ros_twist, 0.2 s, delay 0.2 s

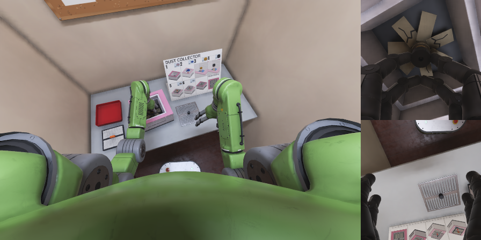R 347 -175 1032, 0 0 -100, 0 100 0, 126, tips 18 -74 147, 18 74 147, -18 74 147, -18 -74 147. L 500 184 875, 0 0 -100, -10 -100 0, 22, tips 19 18 146, 18 -19 146, -18 -6 141, -18 6 141. Base. Camera 92 -2 1619, 41 -2 -91, -5 -100 0

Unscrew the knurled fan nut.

right_twist: {linear: {x: 0.000, y: 0.000, z: 0.000}, angular: {x: 0.00, y: 0.00, z: 0.00}}
right_gripper: {position: 0.126}
right_thumb: {thumb_x: 0.000, thumb_y: 0.000, thumb_z: 0.000}
right_index: {index_x: 0.000, index_y: 0.000, index_z: 0.000}
right_middle: {middle_x: 0.000, middle_y: 0.000, middle_z: 0.000}
right_ring: {ring_x: 0.000, ring_y: 0.000, ring_z: 0.000}
left_twist: {linear: {x: 0.022, y: -0.033, z: 0.005}, angular: {x: 0.00, y: 0.01, z: 2.16}}
left_gripper: {position: 0.007}
left_thumb: {thumb_x: 0.000, thumb_y: 0.000, thumb_z: 0.000}
left_index: {index_x: 0.000, index_y: 0.000, index_z: 0.000}
left_middle: {middle_x: 0.000, middle_y: 0.000, middle_z: 0.000}
left_ring: {ring_x: 0.000, ring_y: 0.000, ring_z: 0.000}
cmd_vel: {linear: {x: 0.000, y: 0.000}, angular: {z: 0.00}}
